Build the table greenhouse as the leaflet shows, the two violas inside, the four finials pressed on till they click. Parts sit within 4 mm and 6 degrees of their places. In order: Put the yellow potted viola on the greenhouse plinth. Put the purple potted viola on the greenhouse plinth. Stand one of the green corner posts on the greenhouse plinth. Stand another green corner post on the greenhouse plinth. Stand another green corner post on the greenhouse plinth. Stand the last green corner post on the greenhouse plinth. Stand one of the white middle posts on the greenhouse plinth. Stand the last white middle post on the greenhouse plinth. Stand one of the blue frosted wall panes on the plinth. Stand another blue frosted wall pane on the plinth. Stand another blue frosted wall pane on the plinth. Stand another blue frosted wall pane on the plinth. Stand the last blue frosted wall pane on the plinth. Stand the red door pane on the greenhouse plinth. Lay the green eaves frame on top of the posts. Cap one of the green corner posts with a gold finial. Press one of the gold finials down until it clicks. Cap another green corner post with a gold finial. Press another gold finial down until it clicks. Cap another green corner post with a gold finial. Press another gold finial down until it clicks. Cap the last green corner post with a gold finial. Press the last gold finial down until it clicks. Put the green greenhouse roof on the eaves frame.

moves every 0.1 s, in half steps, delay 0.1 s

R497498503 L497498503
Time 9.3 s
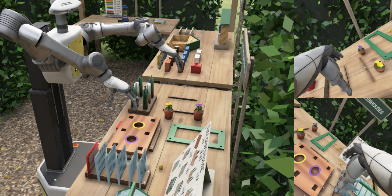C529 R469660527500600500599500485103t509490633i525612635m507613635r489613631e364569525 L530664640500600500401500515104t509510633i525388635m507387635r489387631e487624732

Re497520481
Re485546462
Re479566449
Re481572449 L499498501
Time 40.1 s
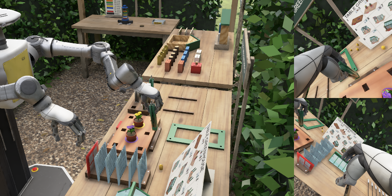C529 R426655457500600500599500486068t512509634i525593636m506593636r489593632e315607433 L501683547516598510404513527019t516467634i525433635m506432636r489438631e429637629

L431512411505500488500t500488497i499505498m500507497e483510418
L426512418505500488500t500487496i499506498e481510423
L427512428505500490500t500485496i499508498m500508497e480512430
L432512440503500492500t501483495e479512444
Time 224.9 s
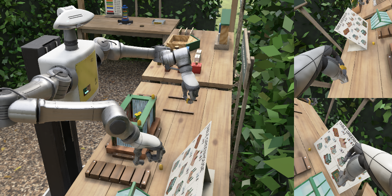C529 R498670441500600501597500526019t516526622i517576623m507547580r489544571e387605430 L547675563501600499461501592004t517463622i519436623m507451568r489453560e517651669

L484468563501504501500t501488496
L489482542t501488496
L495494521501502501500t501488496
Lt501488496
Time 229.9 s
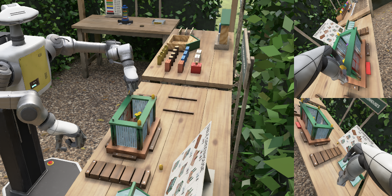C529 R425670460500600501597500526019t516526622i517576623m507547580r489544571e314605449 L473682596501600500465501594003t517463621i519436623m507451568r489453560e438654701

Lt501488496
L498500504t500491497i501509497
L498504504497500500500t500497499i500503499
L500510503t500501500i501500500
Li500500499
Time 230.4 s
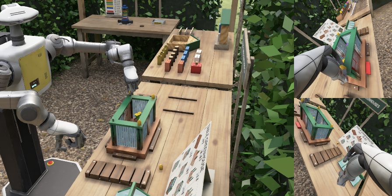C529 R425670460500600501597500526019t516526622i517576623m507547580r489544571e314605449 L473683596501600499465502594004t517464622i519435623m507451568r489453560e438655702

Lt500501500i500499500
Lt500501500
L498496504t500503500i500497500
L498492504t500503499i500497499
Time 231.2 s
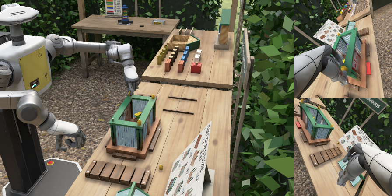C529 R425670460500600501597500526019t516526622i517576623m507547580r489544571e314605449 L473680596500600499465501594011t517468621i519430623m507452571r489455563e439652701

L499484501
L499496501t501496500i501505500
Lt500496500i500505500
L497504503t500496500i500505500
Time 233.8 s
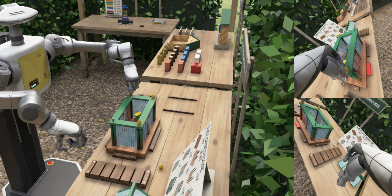C529 R427670461500600501597500525022t515524622i517578623m507547580r489544571e317606449 L473680595500600500464500593000t518460621i520439622m506453576r489456567e439653701

R580528538 L506456551500484500500t500502500i500498500
R586532541499502499500 L507456580500474500500t499506501i499494501m500500502r500500502
R591536544499502499500 L512460600500466500500t498510501i498490501r500501503
R593538543499504499500 L514462606501464501500t498512501i498488501m500500502
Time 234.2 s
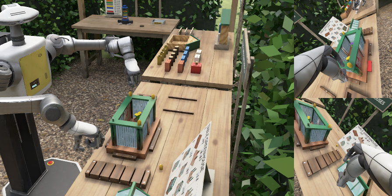C529 R445677469499600501597500524023t515523622i517579623m507547580r489544571e337616447 L475672607499600500452499588004t517464621i519435623m506453577r489456568e433645712

R594542542 L516466607501464501500m500500503r500500502
R593544540e600542518 L516468607501464501500r500500501
R593546540499502499500 L514468606501464501500
R593542540497504497500 L514468606501462501500i499499500
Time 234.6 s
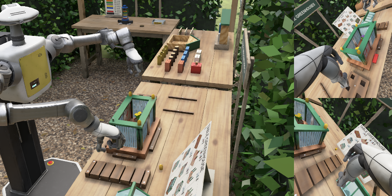C529 R462684476499600501597501523023t515523622i517579623m507547580r489544571e352623449 L478666626499600500434499575019t516474622i518425624m506453580r489456571e425639723

R593544540 L516468607503462500500
R593544540499502499500 L516470607501462499500
R591546539499502499500 L516472607501464499500
R591546539 L514474606501464501500
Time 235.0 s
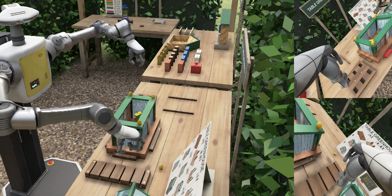C529 R484694485499600501598501521023t515523622i517579623m507547580r489544571e377633459 L481659650498600500414499552020t516474622i517424624m506453580r489457571e408626736

R591548539499504499500e590538567 L513476598501466501500
R589548539e592538576 L511482587501470499500
R582546534e584534578 L507490564501478499500
R569542529497502497500 L502498538500486500500
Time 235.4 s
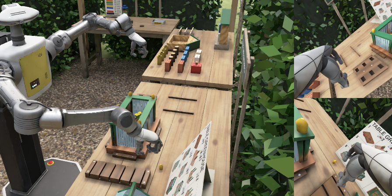C529 R502704494498600501598502519023t515523622i517579623m507547580r489544571e394640473 L484656670498600500405498531020t516474622i517424624m506453580r489457571e396615741

R550532520 L501500516
R529522511 L498498504
R510510502
hold
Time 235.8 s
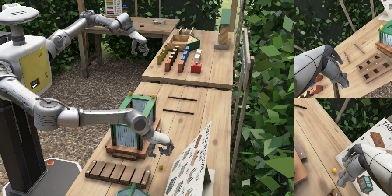C529 R512710498499600500598501519023t515523622i517579623m507547580r489544571e400643481 L485656673498600499404498527020t516474622i517424624m506453580r489457571e395614741

hold
R497500500
hold
hold
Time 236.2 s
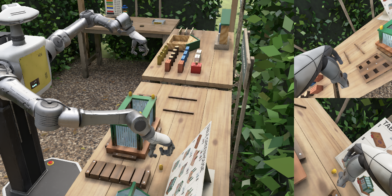C529 R512710497499600500598501519023t515523622i517579623m507547580r489544571e401644481 L485656673498600499404498527020t516474622i517424624m506453580r489457571e395614741

R497498497 L496498498
R496500496 L496498496
hold
hold
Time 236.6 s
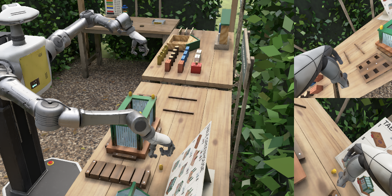C529 R512710497499600500598501519023t515523622i517579623m507547580r489544571e401644481 L485656673498600499404498527020t516474622i517424624m506453580r489457571e395614741

hold
R496506501
R496518501501500499500
R496542501 L496498498
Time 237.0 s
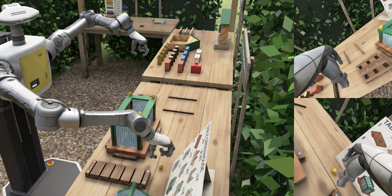C529 R512712497499600500598501519023t515523622i517579623m507547580r489544571e401644481 L485656673498600499404498527020t516474622i517424624m506453580r489457571e396615741

R496556501
R496562501
R496554501t501502500i500499500
R494540500t501505500i500495500
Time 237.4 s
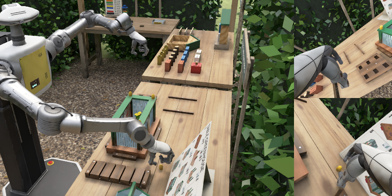C529 R512723498500600500598500519023t515523622i517579623m507547580r489544571e401651484 L485656673498600499404498527020t516474622i517424624m506453580r489457571e395615741

R496524498t501505500
Rt501505500i501495500
R497502500t501505500i501495500
Rt501505500
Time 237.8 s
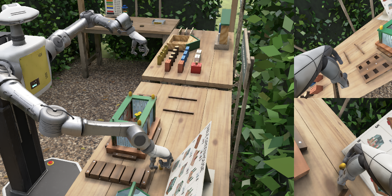C529 R512728498500600500598500519014t516529622i518572623m507547580r489544571e402654486 L485656673498600499404498527020t516474622i517424624m506453580r489457571e395614741

Rt501505500i500496500
Rt501505500i500495500
Rt501505500
Rt501505500i501495500
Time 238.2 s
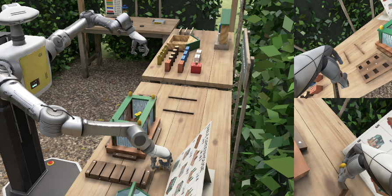C529 R512728498500600500598500519006t517535622i518568624m507547580r489544571e402655486 L485656673498600499404498527020t516474622i517424624m506453580r489457571e395614741

Rt500501500i500499500
Rt500505498i501494497m500500499r500500499
Rt501510496i502490495m500500496r500500497
Rt501513495i502487494
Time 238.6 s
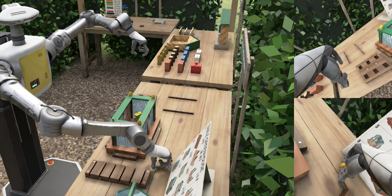C529 R512728498500600500598500518003t517537622i519566623m507547578r489544570e402654486 L485656673498600499404498527020t516474622i517424624m506453580r489457571e395615741

Rt501512496m500500497r500500497
Rt501513496m500500497r500500497
R494496500t501512496i502488495m500500497r500500497
Rt501512496m500500497r500501497
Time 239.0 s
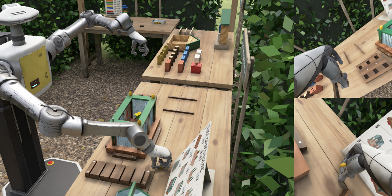C529 R512728498500600500598500519002t518538622i519565623m507547574r489544566e402655486 L485656673498600499404498527020t516474622i517424624m506453580r489457571e395615741

Rt501512496m500500497r500501497
Rt501512496m500500497r500501497
Rt501512496m500500497r500501497
R497492500t501512496m500501497
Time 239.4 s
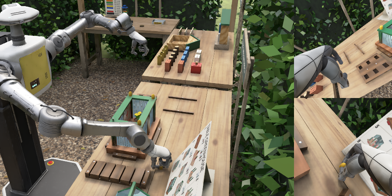C529 R511728498500600500598500518002t518538622i518565623m507547570r489545562e401654485 L485656673498600499404498527020t516474622i517424624m506453580r489457571e395614741

R497478500t501512496r500501498
R489456499t501512496m500501499r500501499
R473434500501496499500t501512496e478460461
R450420502501492499500t501512496e459448440
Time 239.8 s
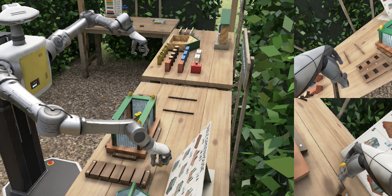C529 R510722498500600500598500519002t518538622i518565623m507548568r489546560e400652483 L485656673498600499404498527020t516474622i517424624m506453580r489457571e395614741

R432414502500488500500t501512496
R419418506500486500500t501512496
R413420508501486501500t501512496
R411422515501484501500t501512496
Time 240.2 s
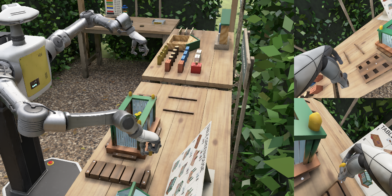C529 R495704499501600500596499528002t518538622i518565623m507548568r489546560e386639466 L484656673498600499404498527020t516474622i517424624m506453580r489457571e395614741

R410424522501484501500t501512496
R412426531501482501500t501512496e444448462
R414428539503482503500t501512496
R421430552503482503500t500512496
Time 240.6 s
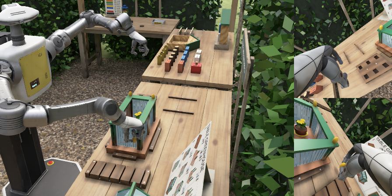C529 R480690503502600500593498537002t518538622i518565623m507548568r489546560e376632459 L485656673498600499404498527020t516474622i517424624m506453580r489457571e396615741

R426434561500482503500t500512496
R431438573500480503500t500512496
R436444582501480501500t500512496
R443456586501482501500t500512496
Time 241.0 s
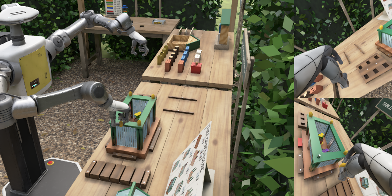C529 R464676518501600500586499550002t518538622i518565623m507548568r489546560e368622455 L485656673498600499404498527020t516474622i517424624m506453580r489457571e396615741

R450470585501484501500t500512496e512480508
R461490570503486503500t500512496
R477508543t500512496
R488514519501496501500t500512496
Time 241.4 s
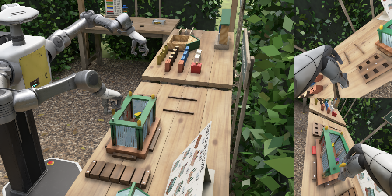C529 R456673531501600500582499557002t518538622i518565623m507548568r489546560e370620456 L485656673498600499404498527020t516474622i517424624m506453580r489457571e396615741

Rt500512496
R497502500t500512496
Rt500512496
Rt500512496
Rt500512496
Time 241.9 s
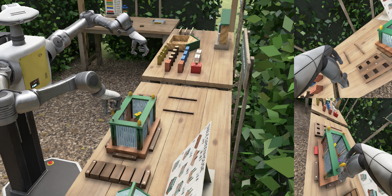C529 R455675533500600500581499558002t518538622i518565623m507548568r489546560e371621456 L485656673498600499404498527020t516474622i517424624m506453580r489457571e396615741

Rt500512496
R499500499t500512496
Rt500512496i502487494
Rt500512496
Rt500512496
Rt500512496
R497500500t500512496
R499508499501500499500t500512496
R497518497t500512496
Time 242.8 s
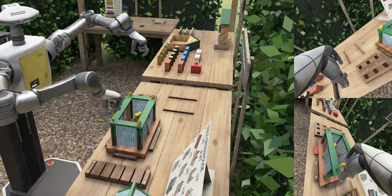C529 R456675533500600500581499558002t518538622i518565623m507548568r489546560e371622456 L485656673498600499404498527020t516474622i517424624m506453580r489457571e396615741

R497524497501500499500t500512496
R496526498500500497500t500512496
R496524498t500512496
R497516500t500512496
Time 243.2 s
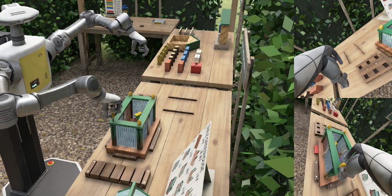C529 R456680532501600501581498558002t518538622i518565623m507548568r489546560e370625456 L485656673498600499404498527020t516474622i517424624m506453580r489457571e396615741

R497508500t500512496
Rt500512496
Rt500512496
R499498499t500512496
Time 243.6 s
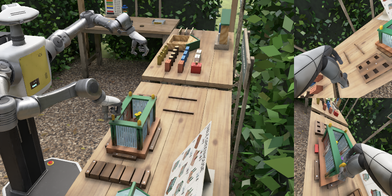C529 R456682532502600501581498558002t518538622i518565623m507548568r489546560e370626456 L485656673498600499404498527020t516474622i517424624m506453580r489457571e396615741

R499500499t500509497i502490496
R499504499t500503499i501497499 L497498500
R499510499503500500500t500499500i500501500
hold
Rt500499500
